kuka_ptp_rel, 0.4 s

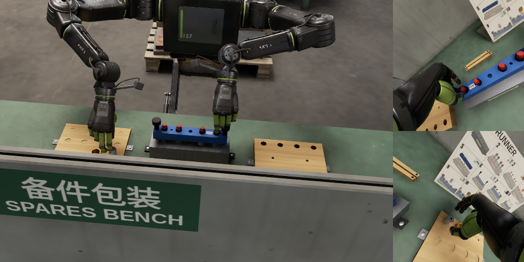R joints 109 50 -119 101 66 -52 61, 565 -245 882, 0 0 -100, 100 1 0, 45, tips 15 17 125, 24 76 125, 6 77 126, -10 40 66, -22 39 59. L joints 111 34 -108 112 65 -71 86, 505 90 937, 2 -1 -100, -100 0 -2, 12, tips 15 -27 124, 15 -65 125, 7 -44 72, -10 -40 64, -21 -38 58. Torso joints 333. Base. Camera 1545 74 1869, -73 -3 -68, -8 100 4

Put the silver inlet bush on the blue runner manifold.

R: PTP_REL {A1 -1.16, A2 -0.34, A3 0.20, A4 0.04, A5 -1.32, A6 0.22, A7 1.11}
R: GRIP(45.0)
L: PTP_REL {A1 4.24, A2 9.70, A3 0.37, A4 1.45, A5 4.98, A6 0.54, A7 -9.97}
L: GRIP(11.2)
L: SET_middle({middle_x 0.0, middle_y 0.0, middle_z 1.3})
L: SET_ring({ring_x 0.0, ring_y 0.0, ring_z 1.6})
